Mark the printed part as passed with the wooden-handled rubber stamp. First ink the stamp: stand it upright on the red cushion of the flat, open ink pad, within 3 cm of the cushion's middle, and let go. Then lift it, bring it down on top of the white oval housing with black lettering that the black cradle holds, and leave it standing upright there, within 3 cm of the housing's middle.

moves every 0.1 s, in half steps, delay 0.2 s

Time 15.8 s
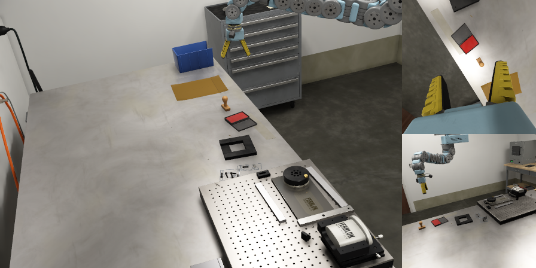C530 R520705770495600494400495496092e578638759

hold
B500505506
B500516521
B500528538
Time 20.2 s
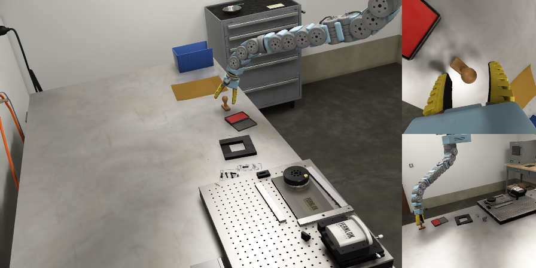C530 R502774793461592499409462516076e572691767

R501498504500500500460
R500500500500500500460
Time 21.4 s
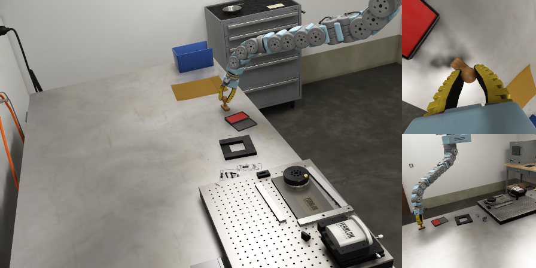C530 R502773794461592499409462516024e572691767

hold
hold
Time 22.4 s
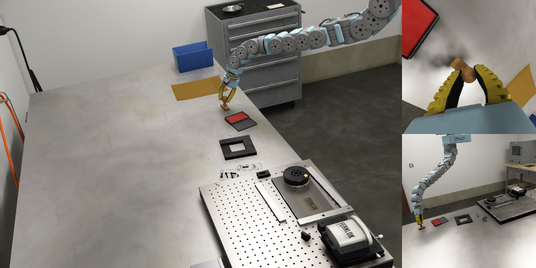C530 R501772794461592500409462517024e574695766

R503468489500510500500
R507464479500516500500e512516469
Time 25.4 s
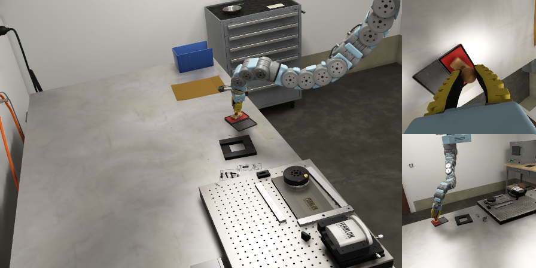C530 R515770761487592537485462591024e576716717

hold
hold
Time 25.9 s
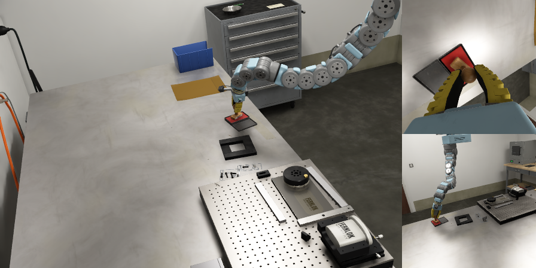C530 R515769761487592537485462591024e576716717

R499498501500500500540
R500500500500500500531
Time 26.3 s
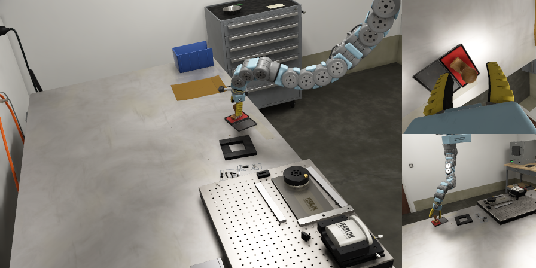C530 R515770761487592536485462591087e576716717

hold
hold
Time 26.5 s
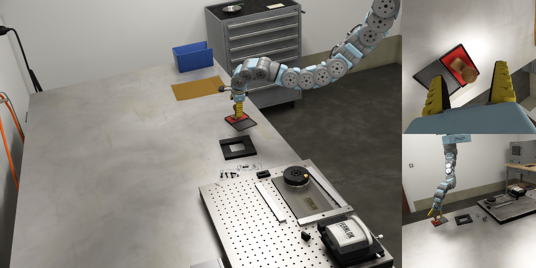C530 R515770761487592536485462591092e576716717

hold
R500500500500500500460
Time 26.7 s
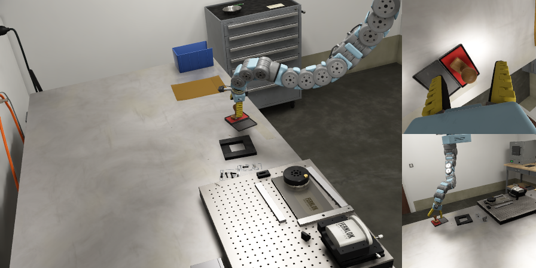C530 R515770761487592536485462591092e576716717

R500500500500500500460
R500500500500500500460
R500500500500500500460
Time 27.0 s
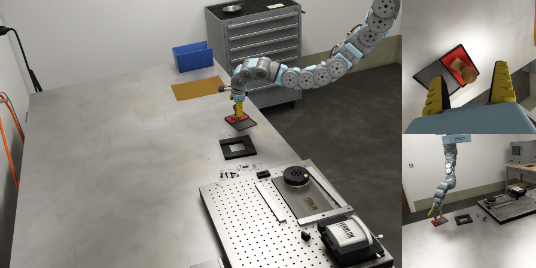C530 R515770761487592536485462591088e576716717

R500500500500500500460
R500500500500500500460
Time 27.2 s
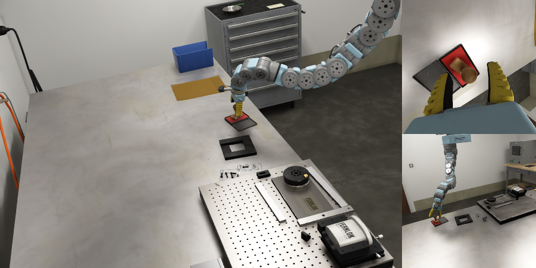C530 R515770761487592536485462591063e576716717

R500500500500500500473
hold
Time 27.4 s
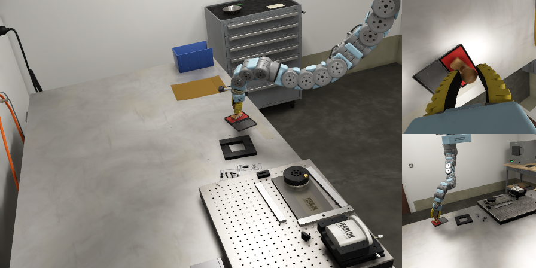C530 R515770761487592536485462591027e576716717

hold
hold
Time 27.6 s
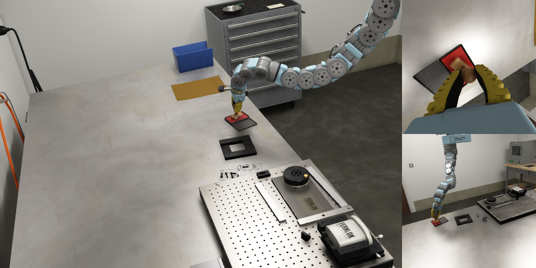C530 R515769761487592536485462591023e576716717

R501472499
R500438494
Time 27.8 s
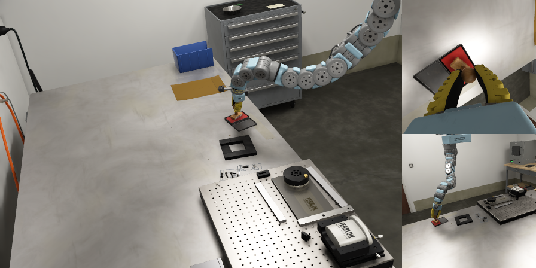C530 R515769761487592536485462591023e576716717

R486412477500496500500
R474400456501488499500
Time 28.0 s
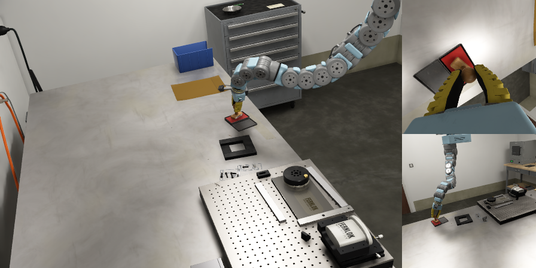C530 R515765761486592536485462591023e576713715

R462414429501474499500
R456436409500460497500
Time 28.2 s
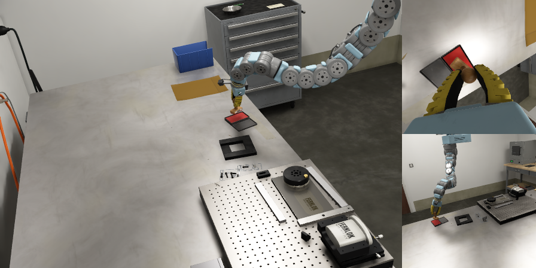C530 R513755757485592536483462591026e574708712

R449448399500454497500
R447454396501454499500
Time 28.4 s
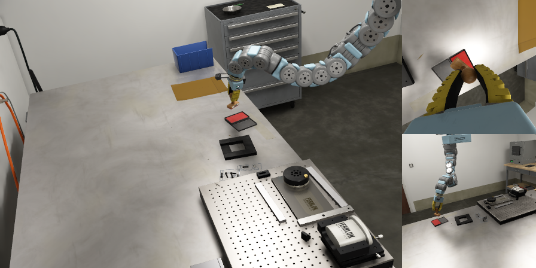C530 R509746749481592534472461588026e572704706

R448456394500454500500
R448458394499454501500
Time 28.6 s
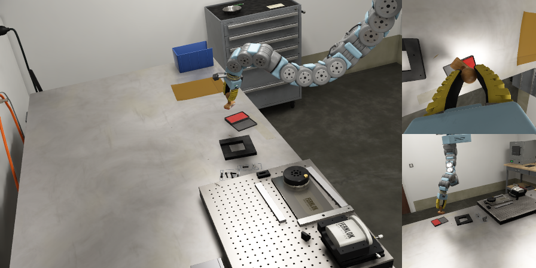C530 R505742740477592532460462583026e571702703

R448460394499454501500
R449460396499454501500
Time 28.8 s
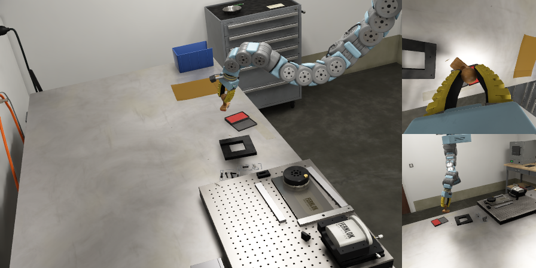C530 R499737729472592528446461575026e569698698

R449458396499454501500
R451460400499456501500
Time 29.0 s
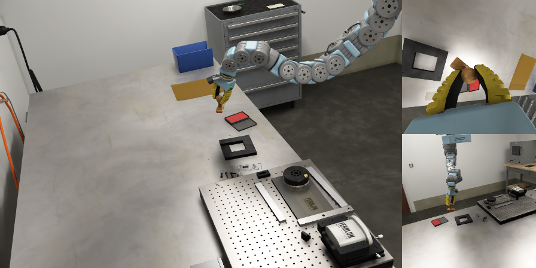C530 R492732714467592521431461562024e565692692

R463470419497464500500
R474478444497474500500
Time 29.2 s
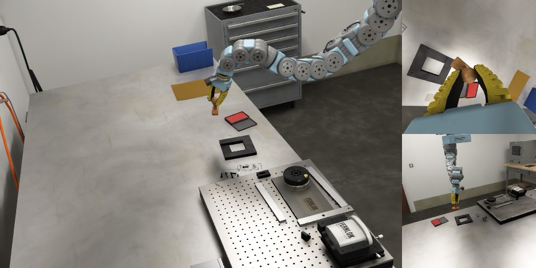C530 R488728706464592517424461552023e564689690

R486488471499486501500
hold
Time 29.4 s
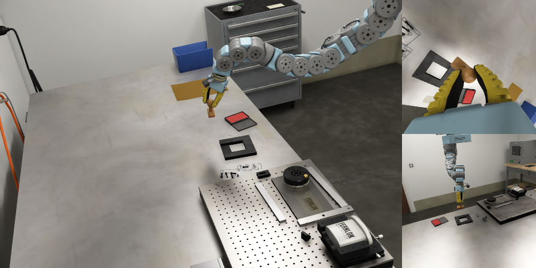C530 R483724695463592510416462539023e561682689

hold
hold
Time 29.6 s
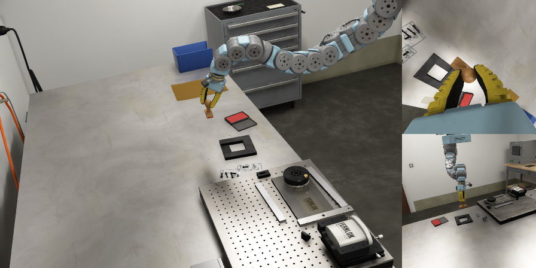C530 R482723692462592509415461536023e561682689

R500500500
hold
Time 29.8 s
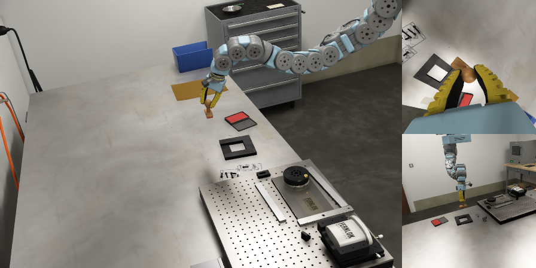C530 R482723692462592508415461536023e561682689

B500500502
B500499509
B500498518
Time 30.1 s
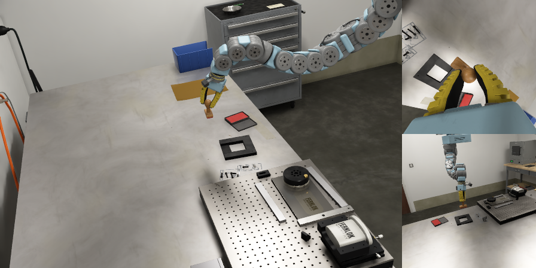C530 R482723692462592508415461536023e561682689

B500497528
B499496537
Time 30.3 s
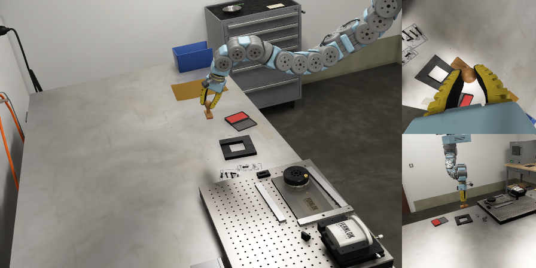C530 R482723687461592507414461534023e561682686

B499496546
B499495554
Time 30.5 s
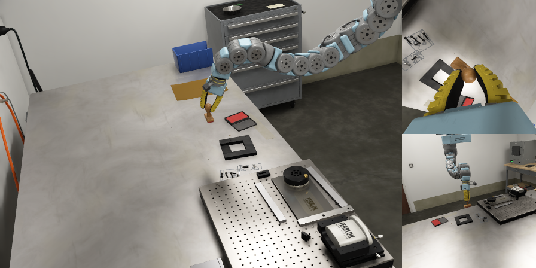C530 R482723680461592506413461530023e561682683

B498494560
B498493566
